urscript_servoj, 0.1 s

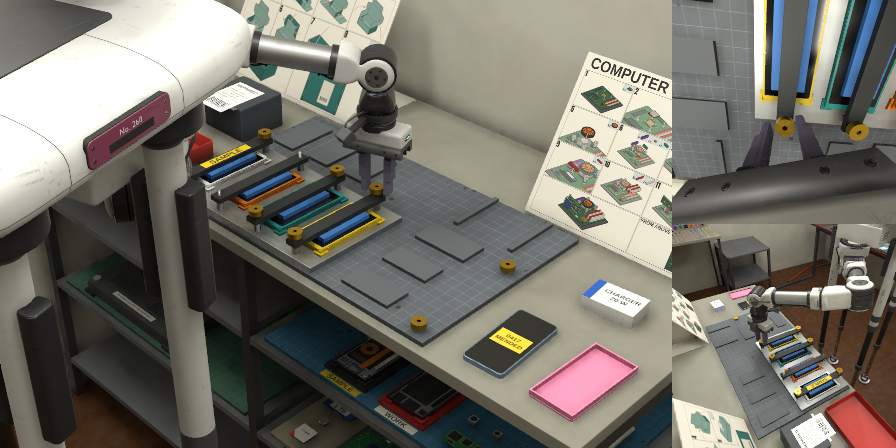R joints -39 99 98 105 84 80 113, 723 -110 923, 1 0 -100, -3 100 0, 32. Torso joints 672. Base. Camera -774 -891 1929, 73 42 -54, 49 -87 -2
servoj([-0.6820, 1.7223, 1.7036, 1.8347, 1.4632, 1.4021, 1.9756])
rq_move(180)
set_torso([0.672])
set_base([0.000, 0.000, 0.0000])

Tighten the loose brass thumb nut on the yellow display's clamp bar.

servoj([-0.6802, 1.7394, 1.7179, 1.8306, 1.4419, 1.3832, 1.4601])
